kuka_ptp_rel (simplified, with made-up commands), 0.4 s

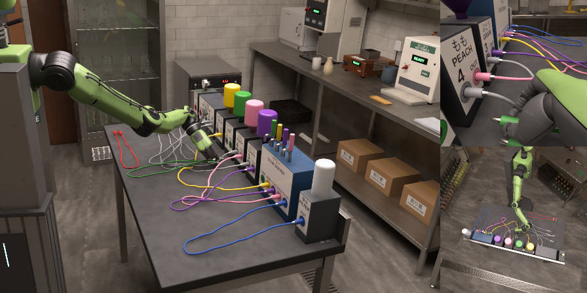R joints 17 48 51 -99 159, 301 -702 42, 3 -56 -83, -100 -9 2, 2, tips 17 35 123, 16 59 125, 7 45 63, -10 43 55. Torso joints 779. Base. Camera -1289 -492 845, 90 -12 -42, -12 -99 4

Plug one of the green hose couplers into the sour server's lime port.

PTP_REL {A1 1.37, A2 -0.77, A3 -5.40, A4 5.91, A5 -0.07}
GRIP(0.0)
SET_thumb({thumb_x -1.7, thumb_y -8.5, thumb_z 3.7})
SET_index({index_x -2.0, index_y 8.1, index_z 4.5})
